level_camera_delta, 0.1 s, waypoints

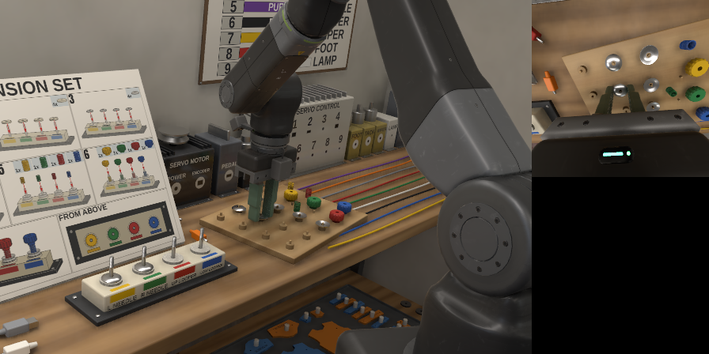R 44 463 1076, 0 100 0, 68 0 73, 26. Base. Camera 492, 4 34 94, 99 -11 0

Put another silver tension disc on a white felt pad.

R493449487500500500488 B501500500
